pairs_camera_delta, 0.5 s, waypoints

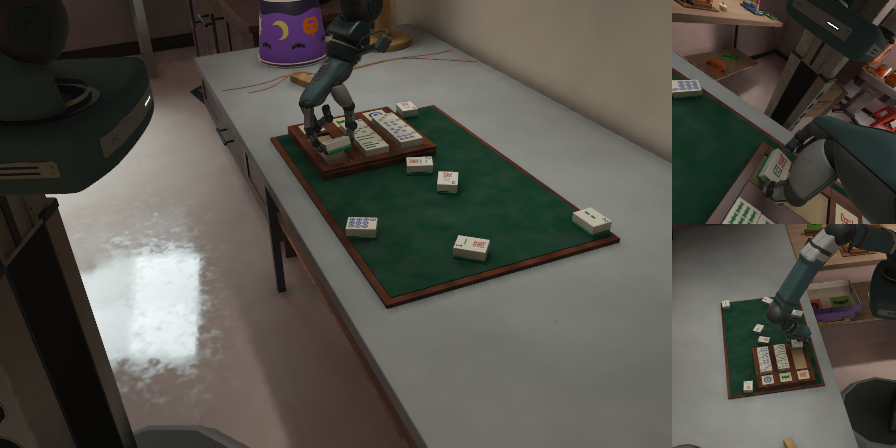R -3 -148 1139, 26 88 39, -92 35 -19, 26, tips 15 18 124, 15 73 125, 6 45 63. Base. Camera 1412, -6 -85 -53

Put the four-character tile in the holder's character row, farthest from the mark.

position x=+2 y=+11 z=+6 rotation rx=-4.3 ry=-2.6 rz=+4.6 grip=-15 thumb thumb_x=+1 thumb_y=+11 thumb_z=-2 index index_x=+1 index_y=-11 index_z=-2 middle middle_x=+0 middle_y=+0 middle_z=+0 | base forward=+0 left=+0 turn_left=+0.0
